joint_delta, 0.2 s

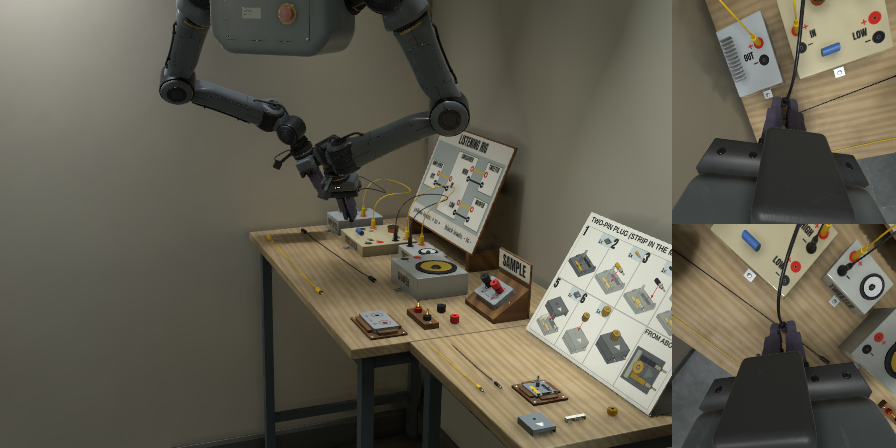R joints 24 25 -113 103 56 -79 47, 224 -65 965, 42 -7 -90, 11 -98 13, 10. L joints 17 38 -57 94 -32 -36 19, 411 116 973, 31 -34 -89, -93 -29 -21, 11. Torso joints 727. Base. Camera -1812 -1038 1580, 86 43 -27, 45 -89 0

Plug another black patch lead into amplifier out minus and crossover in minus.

R508458530412515561532490 L485476539441531608531489 B500500500
